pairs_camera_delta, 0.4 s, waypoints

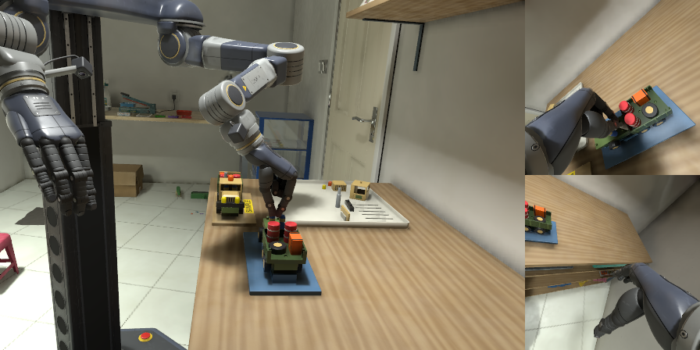R -280 24 544, -6 96 27, 80 21 -57, 96, tips 15 -12 123, 21 106 124, 4 106 125, -13 107 122, -28 104 102. L 26 72 777, -6 96 27, -99 -3 -10, 0, tips 14 -43 124, 16 -53 125, 7 -44 64, -10 -43 57, -22 -41 52. Base. Camera 387, 6 -96 -27

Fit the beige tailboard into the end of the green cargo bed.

R: position x=+0 y=+0 z=+0 rotation rx=-0.1 ry=+0.0 rz=+0.0 | L: position x=+50 y=-30 z=+36 grip=+5 thumb thumb_x=+1 thumb_y=+11 thumb_z=+0 index index_x=-1 index_y=-8 index_z=+0 middle middle_x=+0 middle_y=+0 middle_z=+6 ring ring_x=+0 ring_y=+2 ring_z=+7 little little_x=+1 little_y=+2 little_z=+6 | base forward=+0 left=+0 turn_left=+0.0
